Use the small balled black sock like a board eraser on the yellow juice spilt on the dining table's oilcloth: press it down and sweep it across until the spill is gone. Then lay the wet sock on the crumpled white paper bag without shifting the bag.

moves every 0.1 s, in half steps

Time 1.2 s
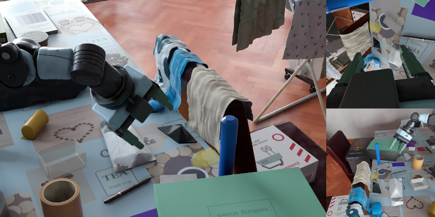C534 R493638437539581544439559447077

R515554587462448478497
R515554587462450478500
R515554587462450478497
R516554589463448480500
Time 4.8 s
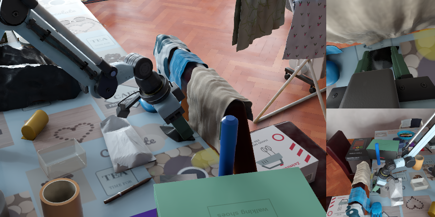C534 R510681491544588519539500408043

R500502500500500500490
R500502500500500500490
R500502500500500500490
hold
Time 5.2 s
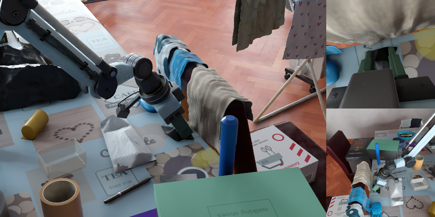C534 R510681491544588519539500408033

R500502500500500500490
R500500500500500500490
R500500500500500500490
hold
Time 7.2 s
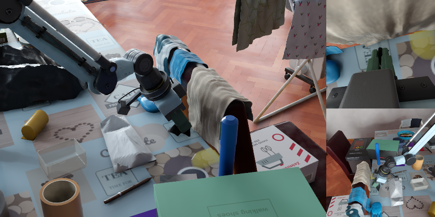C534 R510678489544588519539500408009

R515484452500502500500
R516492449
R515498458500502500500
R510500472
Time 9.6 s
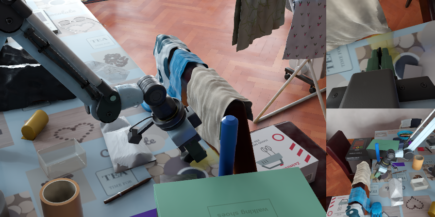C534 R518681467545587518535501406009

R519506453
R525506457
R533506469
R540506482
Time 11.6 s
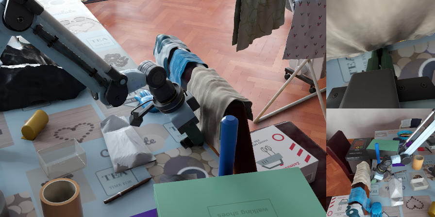C534 R518681482545588516535499406009

hold
hold
hold
R492492502
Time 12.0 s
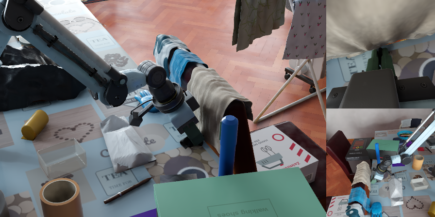C534 R518681482545588516535500406009

R486478502
R477458501
R466440498
R451438496
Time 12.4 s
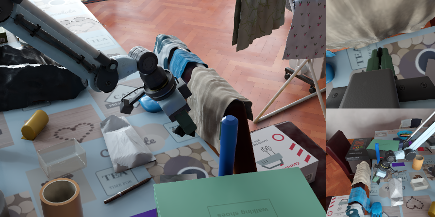C534 R512672482545588517535500406009

R436446494500498500500
R418462491499492502500
R407478490499488502500
R410490491499488502500
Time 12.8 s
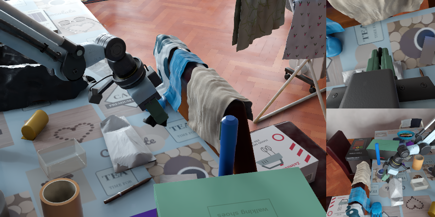C534 R494665480543588519540500408009

R422498492499490502500
R442504494
R461512495501496502500
R477522499
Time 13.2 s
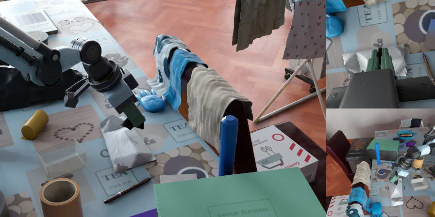C534 R483666479541589520544500410009

R487528500
R494528500
R498526499
R500516500
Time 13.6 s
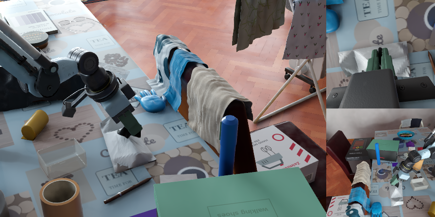C534 R482672479541589520544500410009

hold
hold
R500498500500500500516
R500498500500500500536
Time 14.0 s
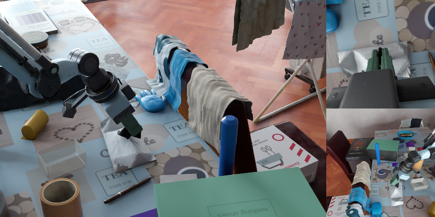C534 R482672479541589520544500410009

R500496500
R500496500500500500540
R500496500500500500540
R500498500500500500537
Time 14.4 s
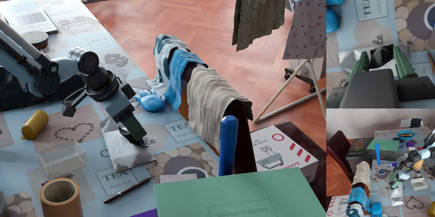C534 R482671479541589520544500410053

R500498500
R500496500
hold
R500496500
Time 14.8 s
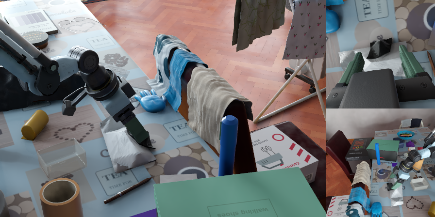C534 R482670479541589520544500410075

R498486499
R495474497
R490462495
R488454493
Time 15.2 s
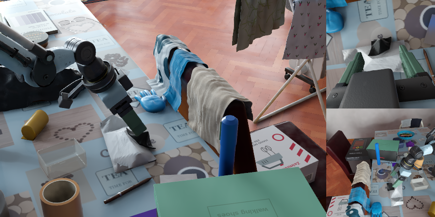C534 R481664478541589520544500410075

R483448491
R478444490
R473442487
R473442487
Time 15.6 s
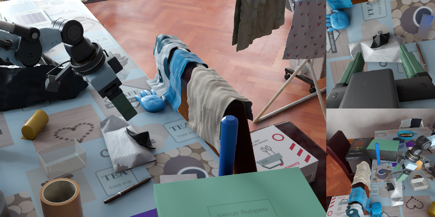C534 R476652475541589520544500410075

R478456490
R485472492
R493486496
hold
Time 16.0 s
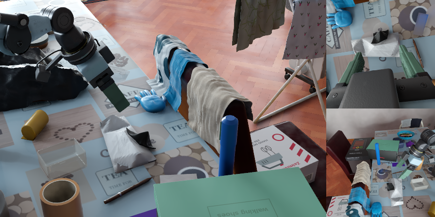C534 R473647474541589520544500410075

hold
hold
R507514504497500505496
R515528508497502509486
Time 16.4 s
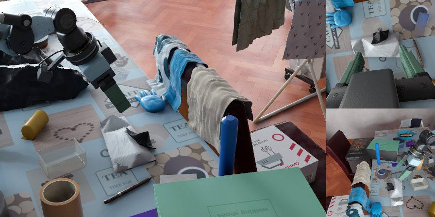C534 R474649475539590519544500410075

R527548513494504514500
R537566518489506520481
R542576521488506524500
R541574519488506524493
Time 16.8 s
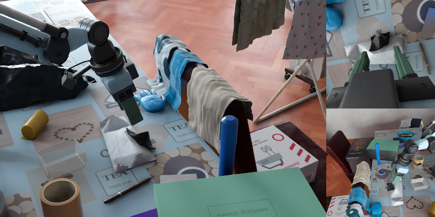C534 R482662478526596511540500409046

R532562516492506521500
R522546510492504517500
R514534506497502509500
R510530505
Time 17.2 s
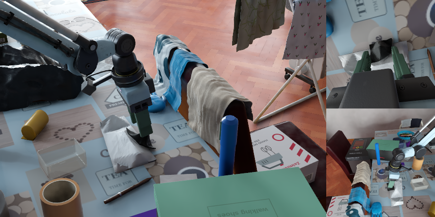C534 R486672480516598507538500407045

R507530504
R505532503500500500500
R504528501
R502524499
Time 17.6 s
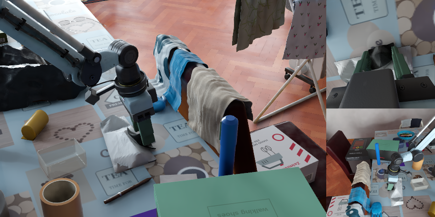C534 R487678481516598507538500407045

R502514499
R500506500
hold
R500502500500500500490
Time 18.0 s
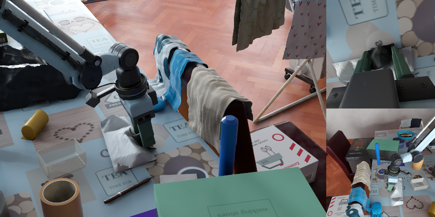C534 R487679481516598507538500407045

R500502500500500500490
R500502500500500500490
hold
hold
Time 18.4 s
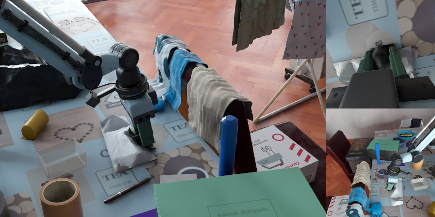C534 R487679481516598507538501407036

R500502500498500501490
R500502500498500501490
R500502500500500500490
R499502498500500500490
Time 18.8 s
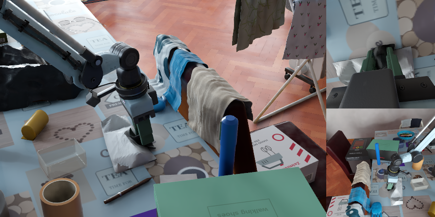C534 R487679481516599507538500407026

R499502498499500498490
hold
R500502500500500500500
R500502500500500500491
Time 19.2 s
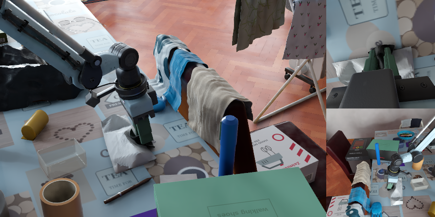C534 R487679481516598507538500407013

R500502500500500500491
R499502498500500500494
hold
hold
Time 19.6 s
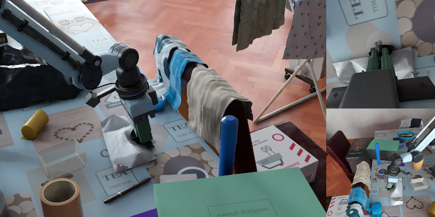C534 R487679481516598507538500407009

hold
R498492501501498496497
R498480499503498491497
R495466497506498486497
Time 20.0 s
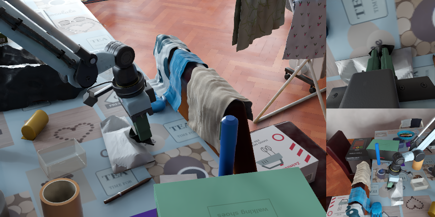C534 R487677481520598509539500408009

R493460496507498481497
R485464492510498476497
R477476486511496474500
R470490482512496476497
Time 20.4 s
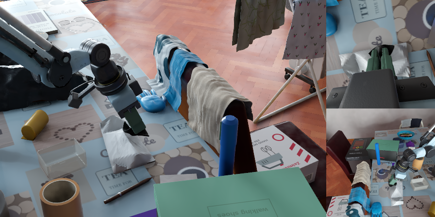C534 R483670478536592516541500409009

R467500481510496478497
R472502483509496481497
R480502489505498488497
R489502493502498493497
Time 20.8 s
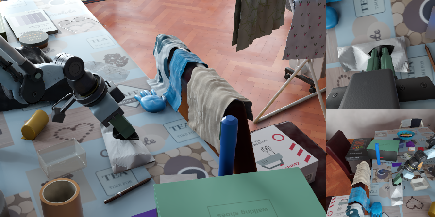C534 R478670476546586522542500409009

R497502497501500498497
R500500500500500500497
R501500502501500502497
R500500500500500500497
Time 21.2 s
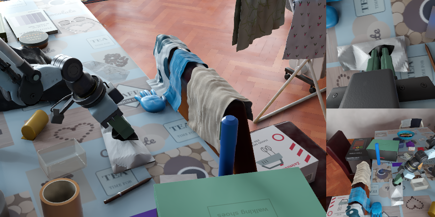C534 R478671475546586522543500410009

R500502500
R501508502
R501512502
R502514501
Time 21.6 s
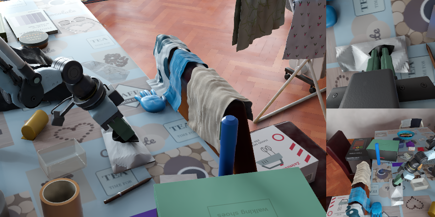C534 R478672475547586522543500410009

R502510501
hold
R500502500
hold
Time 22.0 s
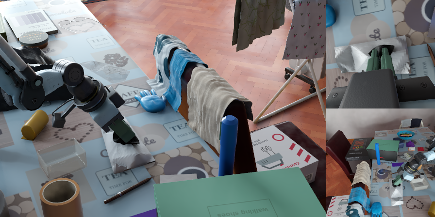C534 R478673476547586522543500410009

hold
R500498500500500500511
R500498500500500500523
R500498500
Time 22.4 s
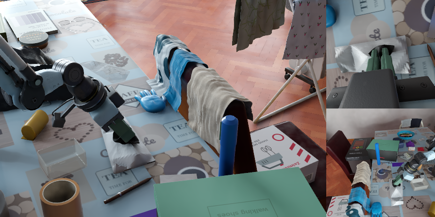C534 R478673476547586522543500410014

R500498500500500500537
R500496500
R500496500500500500525
hold
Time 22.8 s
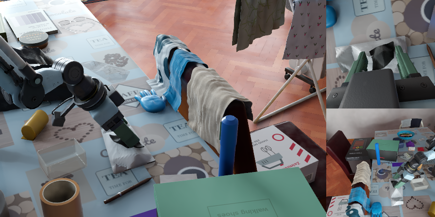C534 R478672476547586522543500410062

R500498500500500500515
R500496500
R500496500
R500496500
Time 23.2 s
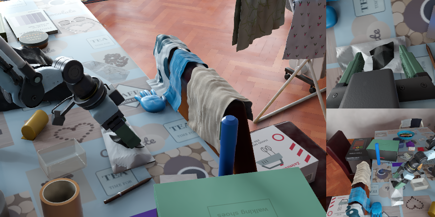C534 R478672476547586522543500410075

R500496500
R498486499
R495476497
R490464495
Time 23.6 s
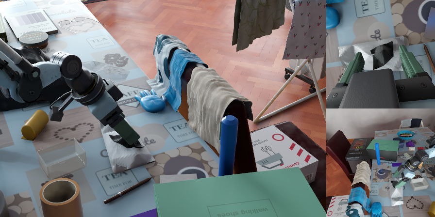C534 R478668475547586522543500410075

R486454494
R481446491
R478444490
R473444487
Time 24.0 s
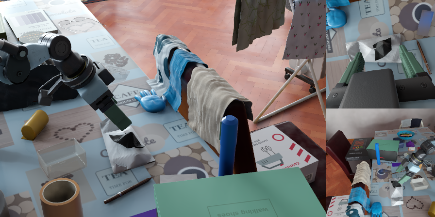C534 R473657473547586522543500410075

R473444487
R478456490
R486472494
R493486496
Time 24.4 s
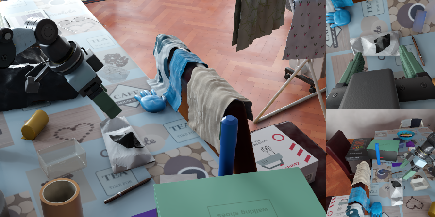C534 R469649471547586522543500410075

hold
hold
hold
hold
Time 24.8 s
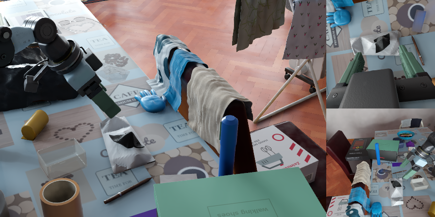C534 R469649471547586522543500410075

hold
hold
hold
hold
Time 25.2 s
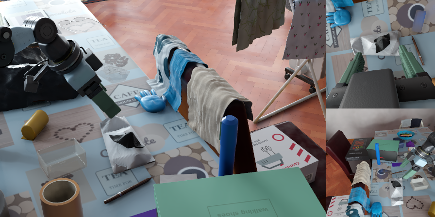C534 R469649471547586522543500410075

hold
hold
hold
hold
